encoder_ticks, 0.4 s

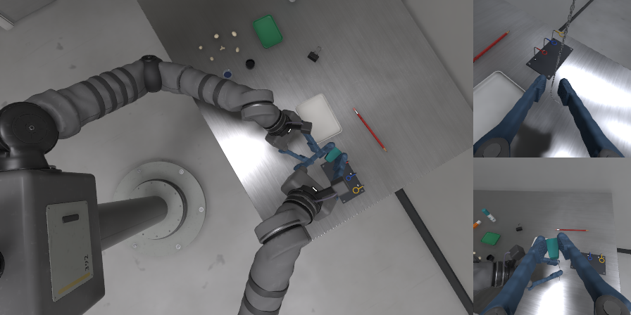R joints 77 11 -60 88 -152 78 6, 687 122 292, 62 55 -56, 66 -75 0, 19. L joints 39 32 -32 96 -146 71 -26, 689 142 81, 61 -50 -61, -64 -77 0, 22. Camera 465 86 988, 1 8 -100, 99 -12 0
2928,2178,1365,3047,315,2933,2115,19,2494,2415,1678,3145,386,2859,1749,22

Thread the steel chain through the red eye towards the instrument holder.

2928,2178,1366,3047,315,2933,2115,10,2496,2408,1677,3140,381,2852,1750,0
